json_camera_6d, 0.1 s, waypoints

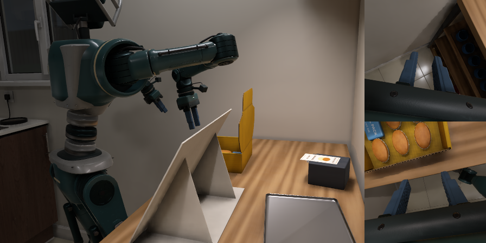R 49 12 1290, 25 96 10, -39 20 -90, 53. L -98 -61 1662, 53 72 44, 50 14 -85, 26. Base. Camera 431, -4 -98 -20
{"right": {"position": [0.049, 0.012, 1.290], "rotation": [0.886, -0.188, -0.425, -0.390, 0.197, -0.900], "gripper": 0.053}, "left": {"position": [-0.098, -0.061, 1.662], "rotation": [0.679, -0.676, 0.287, 0.504, 0.145, -0.851], "gripper": 0.026}, "base": [0.000, 0.000, 0.000]}

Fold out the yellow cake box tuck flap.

{"right": {"position": [0.050, 0.013, 1.290], "rotation": [0.886, -0.198, -0.419, -0.382, 0.200, -0.902], "gripper": 0.053}, "left": {"position": [-0.097, -0.061, 1.662], "rotation": [0.681, -0.675, 0.284, 0.503, 0.149, -0.851], "gripper": 0.026}, "base": [0.000, 0.001, -0.011]}
